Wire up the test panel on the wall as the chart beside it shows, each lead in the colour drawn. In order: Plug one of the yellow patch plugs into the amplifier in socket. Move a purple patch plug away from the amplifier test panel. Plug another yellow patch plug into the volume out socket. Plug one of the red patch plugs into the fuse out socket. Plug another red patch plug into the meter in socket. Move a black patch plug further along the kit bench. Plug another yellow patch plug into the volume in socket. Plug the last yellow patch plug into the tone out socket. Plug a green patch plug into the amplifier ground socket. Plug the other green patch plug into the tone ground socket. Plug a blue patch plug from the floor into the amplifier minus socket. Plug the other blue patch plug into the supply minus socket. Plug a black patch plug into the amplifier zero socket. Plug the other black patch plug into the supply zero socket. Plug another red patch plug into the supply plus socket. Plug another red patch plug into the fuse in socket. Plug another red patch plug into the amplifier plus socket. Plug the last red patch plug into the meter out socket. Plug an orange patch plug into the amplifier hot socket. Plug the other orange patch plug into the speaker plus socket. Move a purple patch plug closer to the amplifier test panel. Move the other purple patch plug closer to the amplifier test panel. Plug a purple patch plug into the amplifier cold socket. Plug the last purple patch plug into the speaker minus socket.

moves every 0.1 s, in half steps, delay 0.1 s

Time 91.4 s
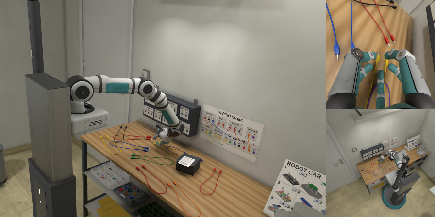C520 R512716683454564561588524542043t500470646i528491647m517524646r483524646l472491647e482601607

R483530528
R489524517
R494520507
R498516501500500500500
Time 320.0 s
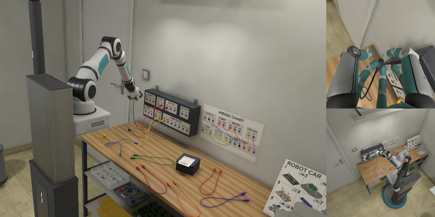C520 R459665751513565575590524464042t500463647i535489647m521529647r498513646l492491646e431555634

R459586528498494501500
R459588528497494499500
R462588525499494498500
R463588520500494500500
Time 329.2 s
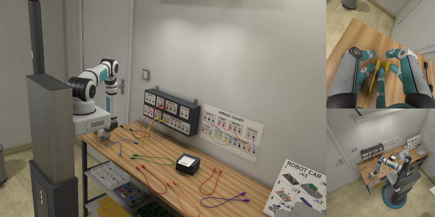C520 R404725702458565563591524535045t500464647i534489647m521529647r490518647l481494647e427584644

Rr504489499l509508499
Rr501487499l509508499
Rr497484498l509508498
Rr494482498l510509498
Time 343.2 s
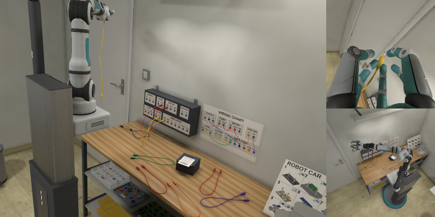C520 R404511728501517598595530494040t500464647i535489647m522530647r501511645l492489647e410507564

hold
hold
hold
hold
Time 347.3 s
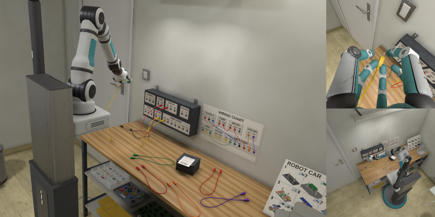C520 R444625709515562577568550447040t500464647i535489647m522530647r501511645l492489647e419514593

R555596498490522497500
R555588505491520493500
R553580510489520489500
R549570516489520487500
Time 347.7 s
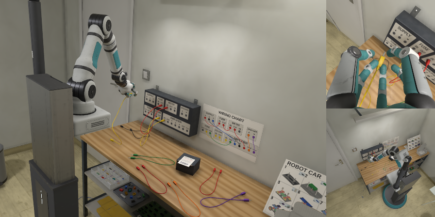C520 R457647710528567568560543433040t500464647i535489647m522530647r501511645l492489647e424524609

R543562522489518487500
R540556526488518490500
R540550528488518490500
R538546526488516492500
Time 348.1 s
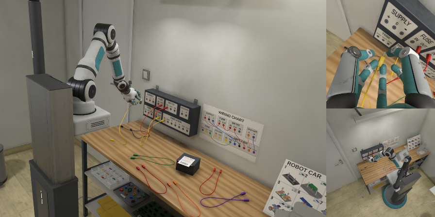C520 R468661715543570557553531421040t500464647i535489647m522530647r501511645l492489647e426536622

R533544524488514496500
R532544518489510498500
R534546511493508498500
R538550505
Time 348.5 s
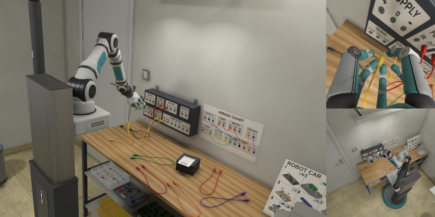C520 R476672721550573546546522414040t500464647i535489647m522530647r501511645l492489647e429548630

R542550499498502501500
R545548496
R547544495
R547534493
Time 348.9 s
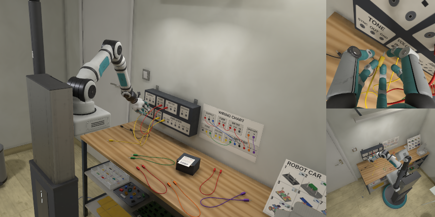C520 R485684721551574544545521413040t500464647i535489647m522530647r501511645l492489647e436557634

R544524492
R534516494
R523508493
R511500496
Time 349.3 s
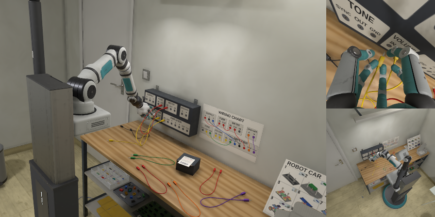C520 R494689720551574544545521413040t500464647i535489647m521530647r501511645l492489647e440562634

hold
hold
hold
hold
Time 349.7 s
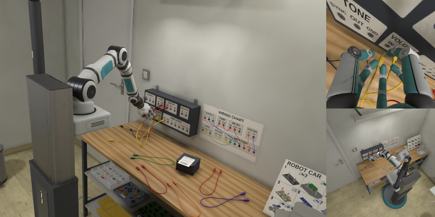C520 R495689720551574544545521413039t500464647i535489647m520529646r501511645l492489647e440562634

hold
hold
hold
Ri490503500m511514501
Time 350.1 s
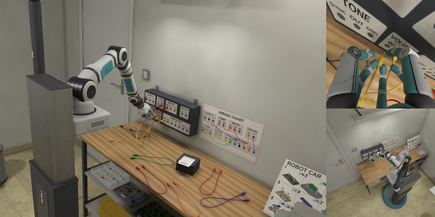C520 R495689720551574544545521413039t500464647i535489647m520528646r501511645l492489647e440562634

hold
hold
hold
hold
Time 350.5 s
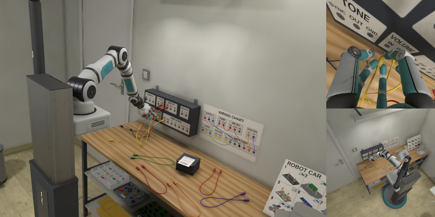C520 R495689720551574544545521413050t500464647i525492647m531542647r501511645l492489647e441562634

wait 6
R497498497
hold
hold
hold
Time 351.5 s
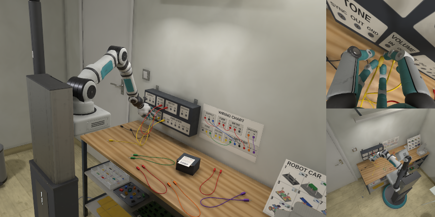C520 R495689720551574544545521413050t500464647i525492647m531542647r501511645l492489647e440562634

hold
R503496503502500499500
R507494508
R509494507503500497500
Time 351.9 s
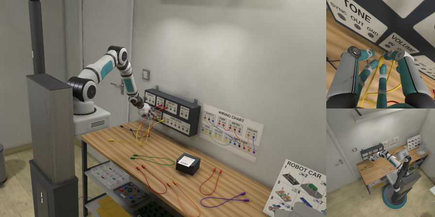C520 R495689721551574544545521413050t500464647i525492647m531542647r501511645l492489647e441563635

R508494505
R506496504502502499500
R506498504
R505500502
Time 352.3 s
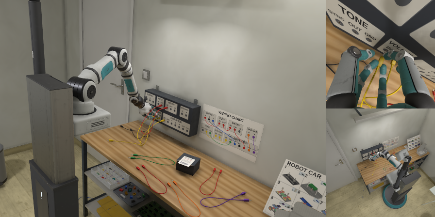C520 R497689723552572545544522413050t500464647i525492647m531542647r501511645l492489647e441564635

R504500500
R504500499
R504500499
R504498500
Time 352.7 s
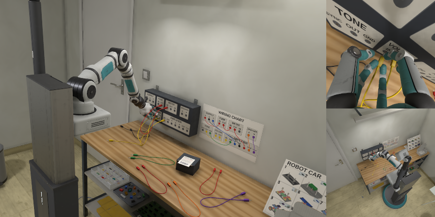C520 R498689724552572545544522413050t500464647i525492647m531542647r501511645l492489647e441565635

R504496500
hold
hold
hold
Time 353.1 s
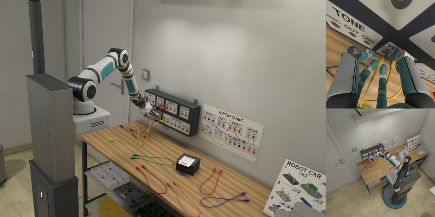C520 R498689724552572545544522413050t500464647i525492647m531542647r500511645l492489647e442565635

hold
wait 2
R500496496506500493500
R499492496512500487500
R500494500509500490500
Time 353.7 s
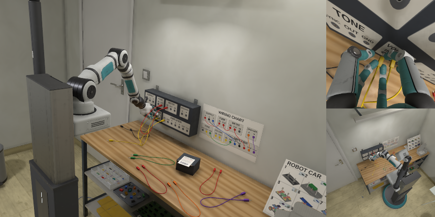C520 R498688724556568548546524414050t500464647i525492647m531542647r500511645l492489647e441565635

R503496503
R508496503502500499500
R508494503
R507496502
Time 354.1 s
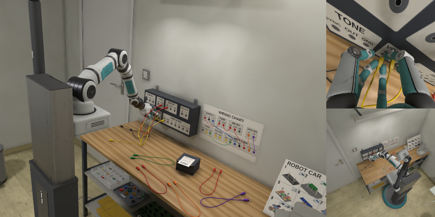C520 R499688725557566549546524415051t500464647i525492647m531542647r500511646l491490647e441566636

hold
R502496499
hold
Rt500510500i496501500m493491500r495505500l493499500
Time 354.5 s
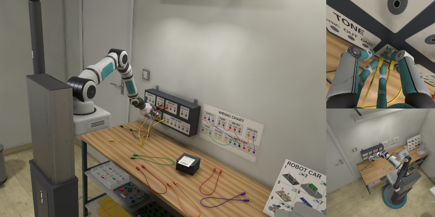C520 R499688726557566549546524415051t500464647i525492647m531542647r500511646l491490647e441566636

Rt500514500m492490502r494509500l490497500
Rm492490502r494509500l490496500
Rm492489501r494509500l490496500
Rm491487499r493505500l494500500
